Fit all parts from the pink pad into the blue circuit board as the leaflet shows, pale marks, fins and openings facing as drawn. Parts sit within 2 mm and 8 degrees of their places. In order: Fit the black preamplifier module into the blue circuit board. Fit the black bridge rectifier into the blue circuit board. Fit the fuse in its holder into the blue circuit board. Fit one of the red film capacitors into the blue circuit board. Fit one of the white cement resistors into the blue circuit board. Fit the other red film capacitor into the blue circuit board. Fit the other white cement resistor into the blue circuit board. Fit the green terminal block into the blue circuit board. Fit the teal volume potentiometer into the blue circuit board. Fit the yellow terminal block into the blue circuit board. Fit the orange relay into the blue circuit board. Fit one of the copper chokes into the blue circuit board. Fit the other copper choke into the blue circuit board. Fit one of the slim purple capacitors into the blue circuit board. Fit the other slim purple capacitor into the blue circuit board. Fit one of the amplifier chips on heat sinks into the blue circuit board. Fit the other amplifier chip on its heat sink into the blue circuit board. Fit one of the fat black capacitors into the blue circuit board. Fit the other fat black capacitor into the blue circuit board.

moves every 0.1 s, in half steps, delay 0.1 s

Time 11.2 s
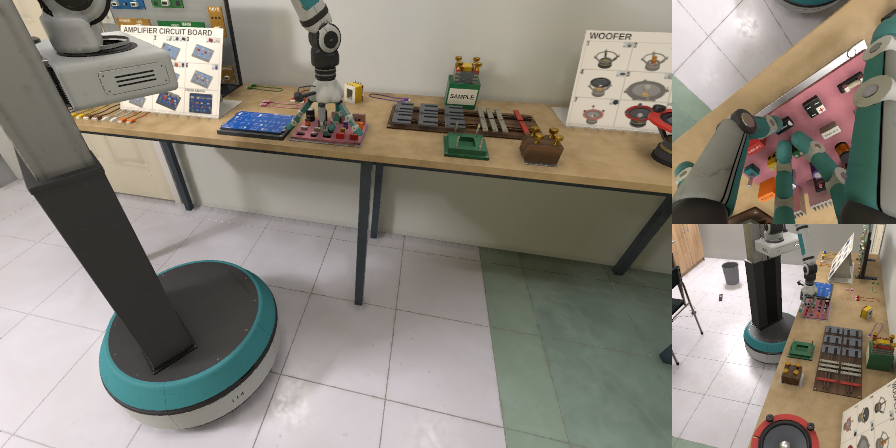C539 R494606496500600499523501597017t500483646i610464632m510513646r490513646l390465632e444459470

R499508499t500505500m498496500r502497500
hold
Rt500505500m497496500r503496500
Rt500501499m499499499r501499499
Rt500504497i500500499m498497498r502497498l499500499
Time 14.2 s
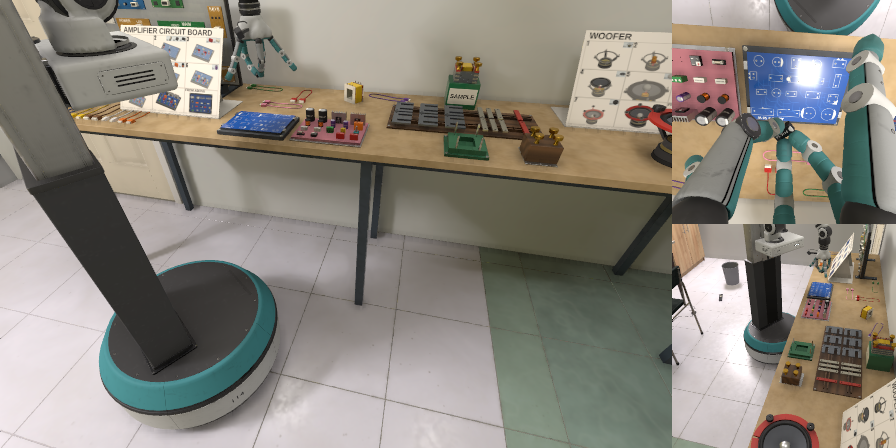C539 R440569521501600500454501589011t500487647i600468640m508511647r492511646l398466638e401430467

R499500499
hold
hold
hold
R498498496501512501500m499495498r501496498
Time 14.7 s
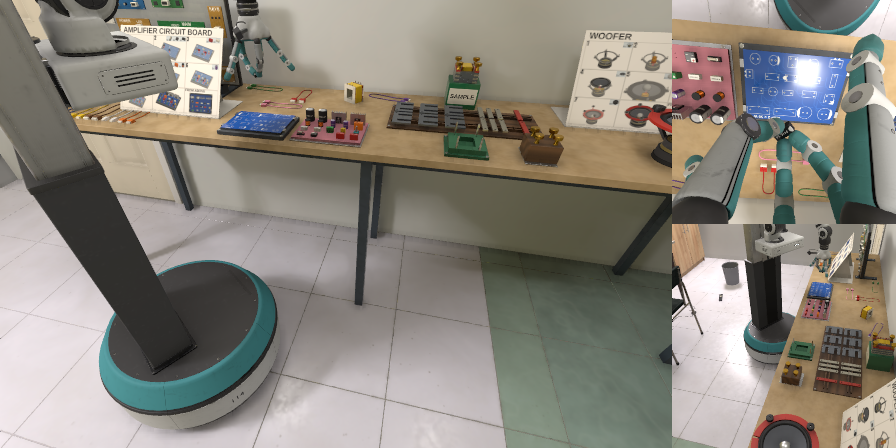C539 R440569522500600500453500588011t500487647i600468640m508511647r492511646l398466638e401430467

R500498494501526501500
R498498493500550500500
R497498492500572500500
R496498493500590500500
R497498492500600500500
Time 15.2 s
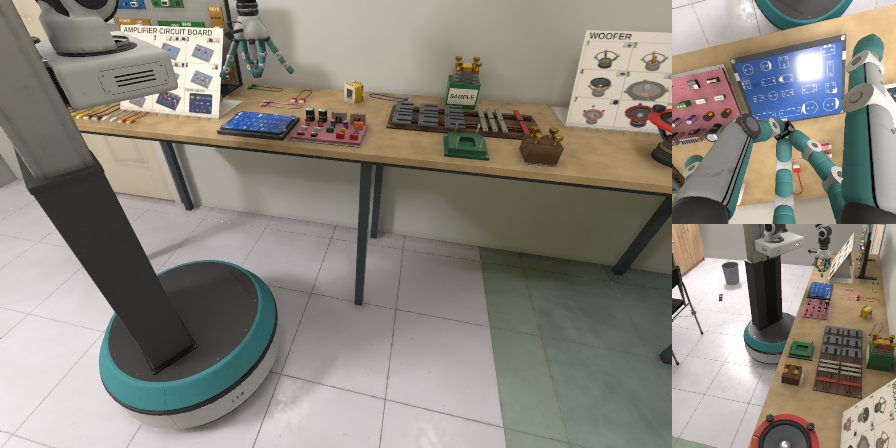C539 R439569521500600500495500600011t500487647i600468640m508510647r492511646l398466638e401429466

R495498490500604500500
R495498490500604500500
R497498492500604500500
R497498492500606500500
R495498490500606500500
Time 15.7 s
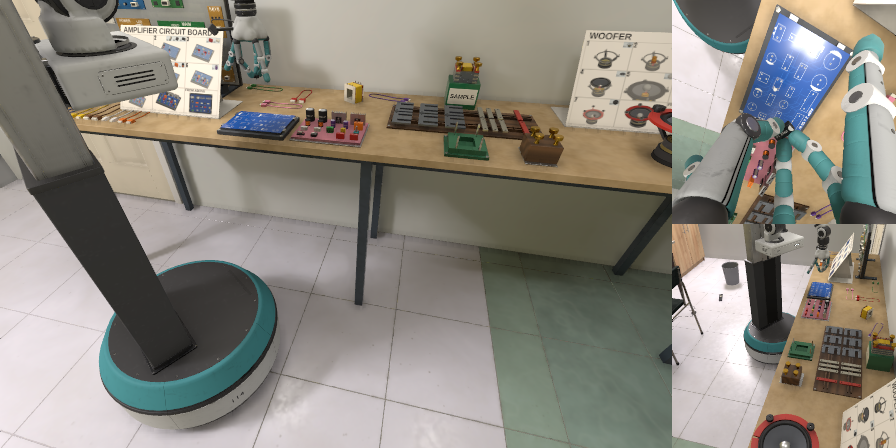C539 R438569519500600500579500561011t500487647i600468640m508510647r492511646l398466638e400429466

R494498492500604500500t500506497m499496498r500497499
R494498492500604500500
R495498490501604499500
R495498490501606499500
R497500492500606500500
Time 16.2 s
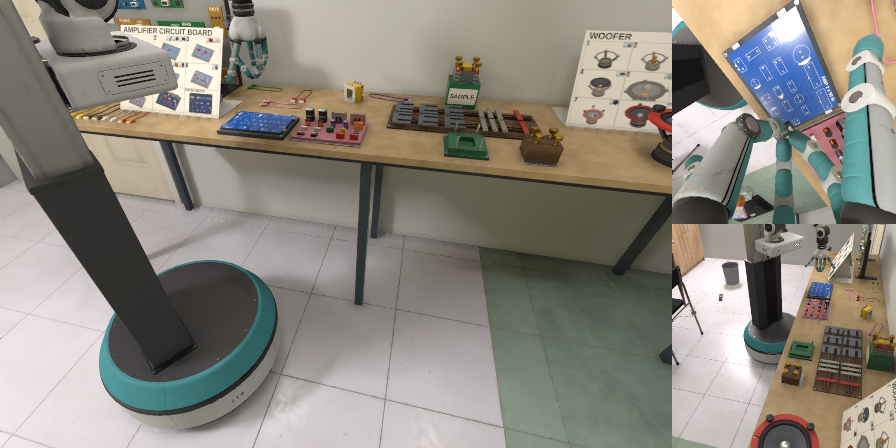C539 R437569518500600500591500459011t500487647i600468640m508510647r492511646l398466638e399428464

R497508492500604500500
R495524490500604500500
R495542490500604500500
R495562490500602500500
R497578492501592499500
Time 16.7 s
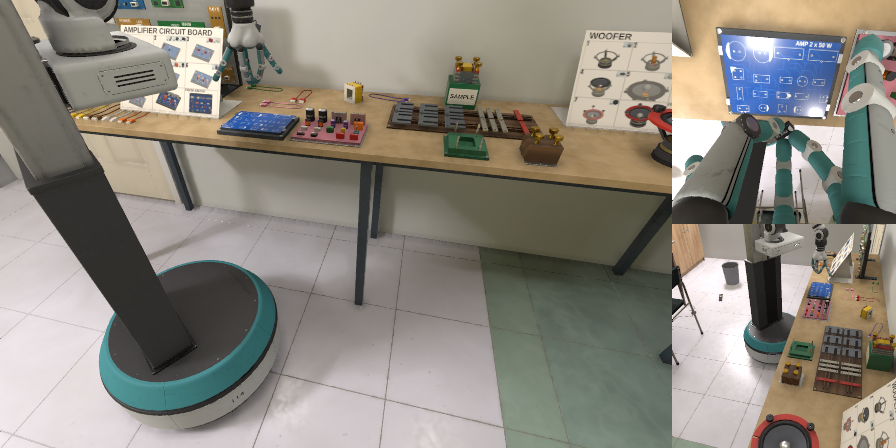C539 R436578516500600499518499402011t500487647i600468640m508510647r492511646l398466638e403431470

R497588494501574499500
R497586494500550500500
R498576496500526500500
R498562496
R500540497501502499500
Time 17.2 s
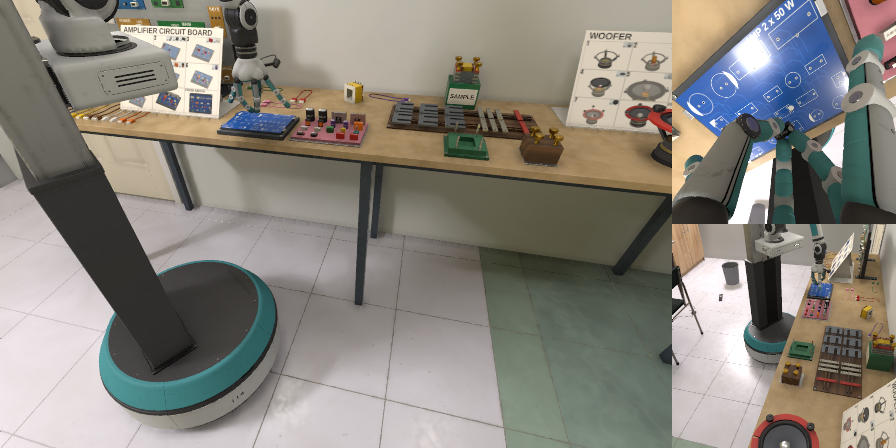C539 R435598515499600499477499403011t500487647i600468640m508510647r492511646l398466638e413443484

R500522497
R500508497
hold
hold
R498502496
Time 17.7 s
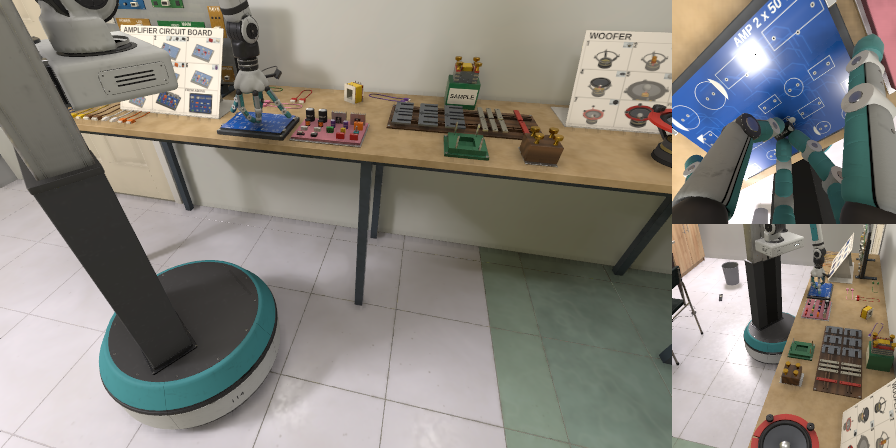C539 R436603515500600500477500403011t500487647i600468640m508510647r492511646l398466638e414445486

R498504496
R498506496
R500504497
R500504497
R500504497
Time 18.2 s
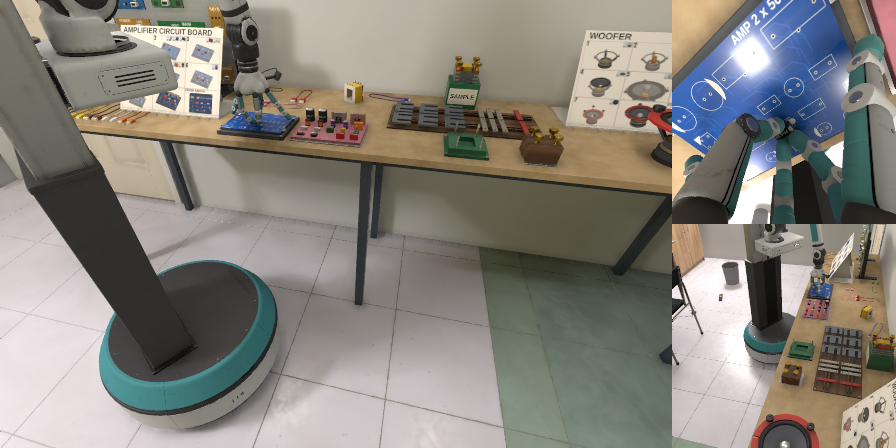C539 R435605515500600500477500403011t500487647i600468640m508510647r492511646l398466638e415446487

hold
hold
hold
R500500497t500503498i502499498m499498499r501499499l499500499
R500502497t500501500i501500500m500499500r501500500l499500500
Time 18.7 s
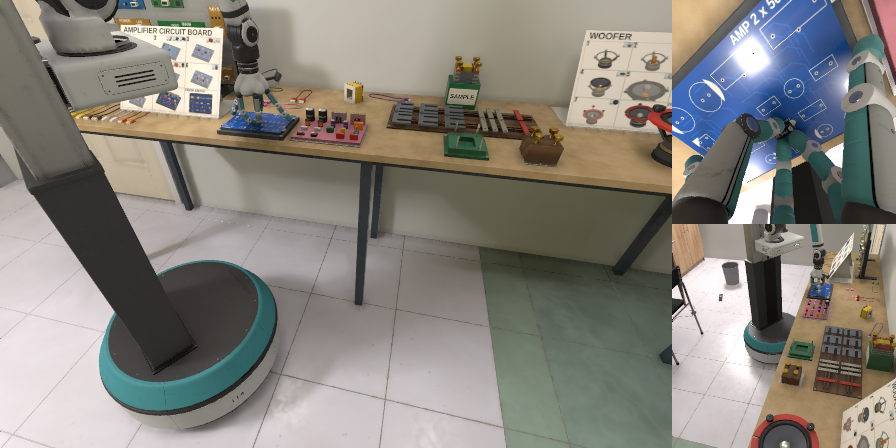C539 R435605515500600500477500403011t500487647i599468640m508511647r492511646l398466639e415447487

Rt500499500m501500500r500501500
Rt500499500m501501500r499501500
Rt500499500
Rt500499500i499500501m501501500r498501500
Rt500498500i500499500m502502500r498502500
Rt500497500i499500501r499501500
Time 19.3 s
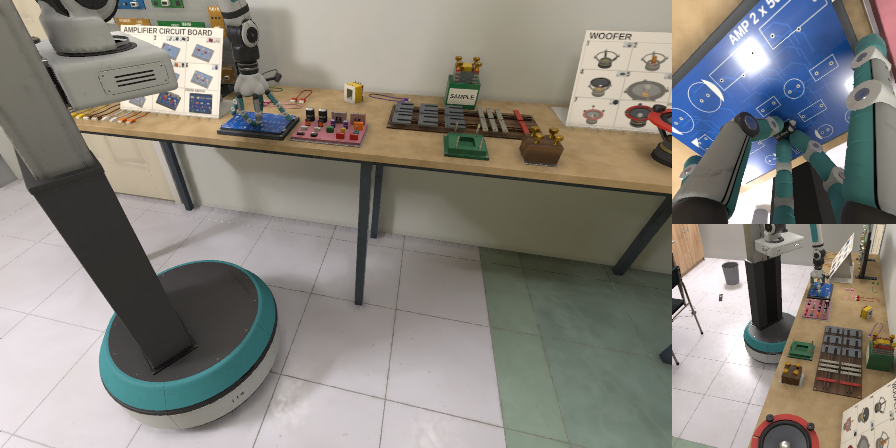C539 R435606515500600500477500403017t500484647i600468640m510513647r490513646l398466638e415447487

Ri500501500m501501500
Rt500498500i500501500
R499494499i501500499
R499486499
R501480499500498500500i506498496l496499497
R504476496500492500500t500501500i509496493l493498494
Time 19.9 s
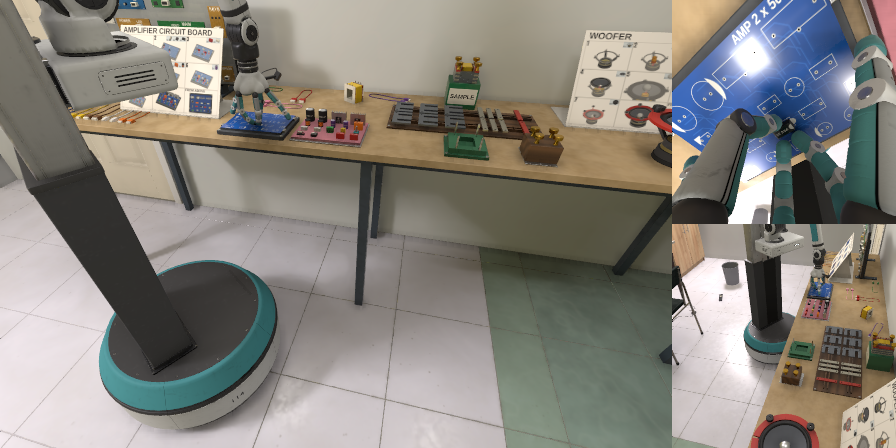C539 R435603515500600499478500402018t500482647i602467638m510513647r490513646l396466637e414445486

R513476493500476500500i510496492l492498493
R524480489501456501500t500499500i507497494m501502500r499502500l493498494
R538488486501434501500t500497500i505498495m502503500r498503500
R546496483500418500500i503499497m502503500
R548498482500408500500t500498500i503499497l499500499
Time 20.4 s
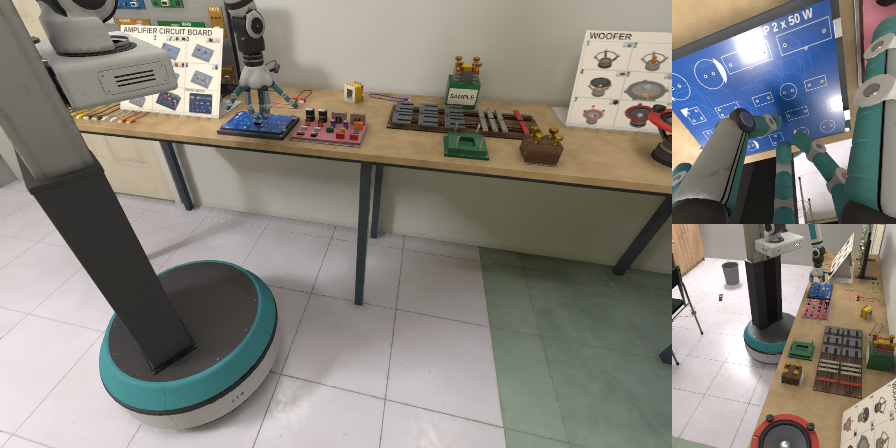C539 R444600512500600500533500406023t500480647i610464632m512516647r488516646l388464630e417443481

R548498482500406500500l499500499
R549498480500406500500
R549500480500406500500i503499497
R550498482501406499500
R549498480501406499500
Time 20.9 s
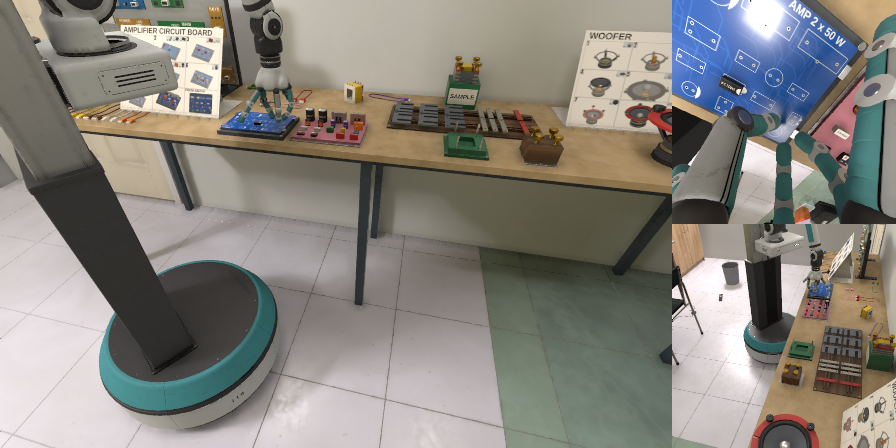C539 R458599507500600500594500465025t500480647i611464631m512516647r488516646l387464629e424445477

R549498480500408500500
R548500482500408500500
R549498483500406500500
R550498482500406500500
R549498480500406500500
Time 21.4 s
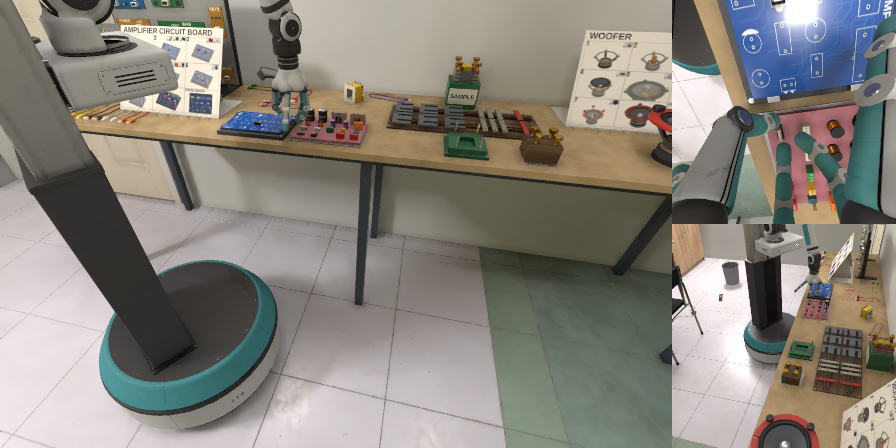C539 R470599503499600500591501541025t500480647i611464631m512516647r488516646l387464629e430448474

R548498482501406499500
R548498482500406497500
R545502482499414499500
R535508486500430500500
R524512489500452500500
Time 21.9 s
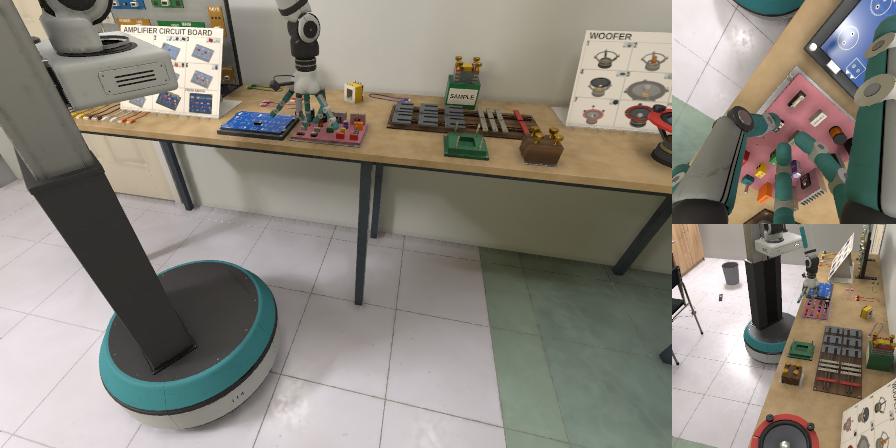C539 R482600499500600500535500594025t500480647i611464631m512516647r488516646l387464629e436451471

R513514493500474500500
R506514497500490500500
R501508499
R499502499
hold
